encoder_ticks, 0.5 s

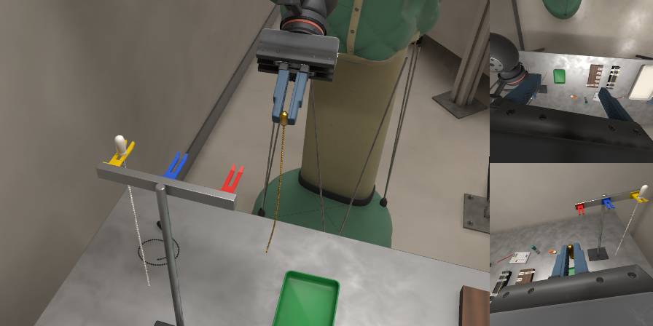R joints 122 19 -113 118 -138 68 105, 763 124 379, 88 21 -43, 23 -97 0, 10. L joints -20 133 48 114 133 -89 49, 586 263 548, 0 0 -100, 0 100 0, 110. Torso joints 689. Camera 1313 340 834, -65 -33 -68, -45 89 1
3434,2265,764,3393,473,2818,3248,10,1816,3558,2589,3350,3566,1036,2611,110,689

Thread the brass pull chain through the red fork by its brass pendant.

3424,2206,720,3338,327,2999,3369,0,1816,3559,2589,3350,3566,1036,2611,110,689
